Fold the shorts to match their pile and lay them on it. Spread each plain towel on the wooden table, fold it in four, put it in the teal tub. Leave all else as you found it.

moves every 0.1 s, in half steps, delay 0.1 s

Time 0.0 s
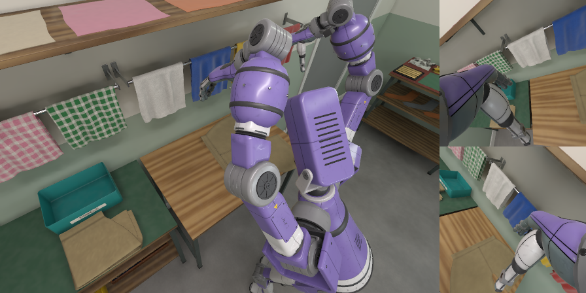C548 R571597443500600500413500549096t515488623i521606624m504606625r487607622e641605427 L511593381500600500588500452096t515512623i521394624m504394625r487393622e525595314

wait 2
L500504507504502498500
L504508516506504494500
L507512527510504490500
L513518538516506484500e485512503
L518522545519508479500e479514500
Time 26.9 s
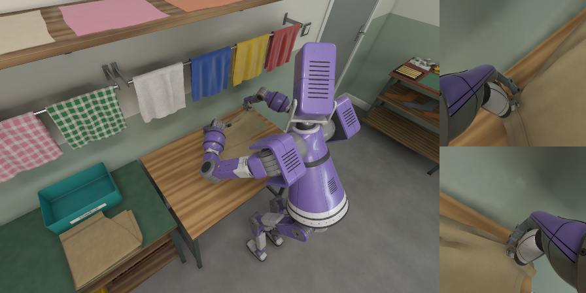C548 R561746560500600500447500585001t517544622i523560625m504559624r487555622e637706499 L496750492500600499553499415000t518455622i530443625m503442625r487447622e501708397

R510450483498496499500i496478491r500499500 L506472490500498500500i489520491
R513452482m500489495 L507472488498496499500t503469482
R513454478r500499499 L508472486
R515454474500498500500t504530483i500476490 L509474484500498500500m501512494r500501500
R517458471498496499500m501489495r500499500 L507476483500496500500i490521490
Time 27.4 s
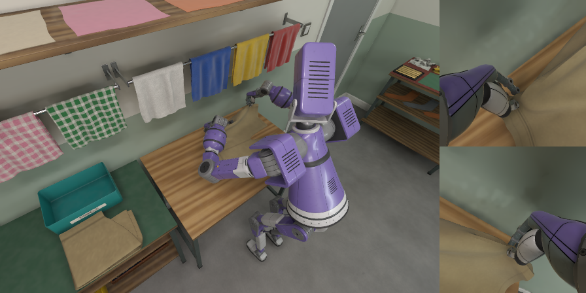C548 R564732555500600499445501584000t516544622i519560626m504558625r487554622e641703501 L498742489501600499555499417000t517455622i529443625m503443625r487448622e499706396

R518458469498496499500 L509476484
R518460469500496500500 L510478483498498499500i491522490
R519466467e526486503 L511480481498496499500t505471483i494524489
R520470465498498499500 L512482479
R523470465498496499500 L512482479500498500500
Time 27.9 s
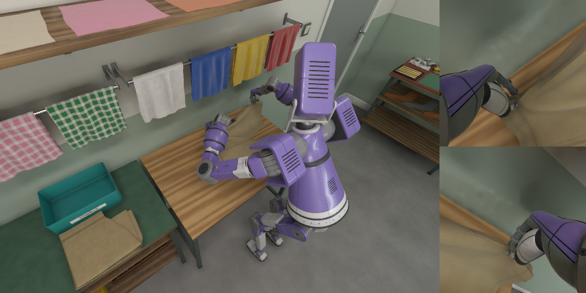C548 R568721546500600500442500582000t516544622i520560626m504558625r487553622e648700502 L501736485501600499558499419000t515454621i525442626m503442625r487449622e498705393

R525472461 L513484478500498500500
R526472459498498499500 L513484478500496500500e493492489
R522474462498498499500 L510488478
R518478469498496499500 L511488481
R516484477 L509492484498498499500
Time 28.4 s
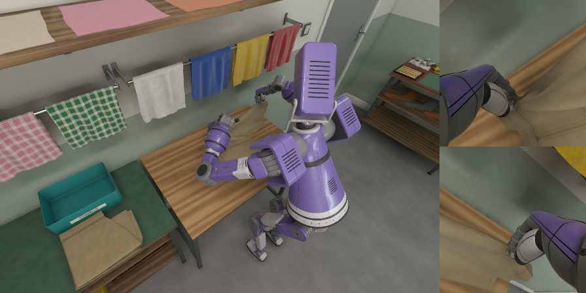C548 R575713536500600499440501580000t516544622i520560626m504558625r487553622e655698501 L504731479501600500560499420000t512453621i521441626m502441626r487449622e496704390

R510488483 L506494490
R505494491500500500500 L503496495
hold
hold
hold
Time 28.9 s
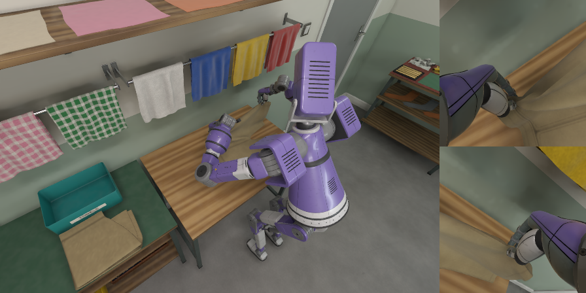C548 R577710532501600499439501579000t516544622i520560626m504558625r487553622e658697501 L506730476501600499561499420000t512453621i521441626m502441626r487449622e496704389

R500498500
hold
B499502498
B494506493
B488513485
B483521478
